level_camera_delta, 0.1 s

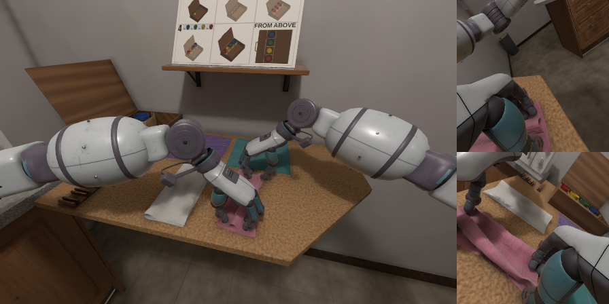R 102 400 504, 1 100 2, -97 1 23, 35, tips 21 30 153, 30 86 154, 6 86 154. L 17 406 317, 1 100 2, -97 0 24, 39, tips 20 -31 153, 30 -90 154, 6 -90 154. Base. Head 10 32. Camera 1327, 0 52 85, 100 0 0

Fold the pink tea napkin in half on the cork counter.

R498499501500500500501t500500500i500500500m500500500 L500502500500500500502t502502500i500500500m500500500 B500500500 E499500
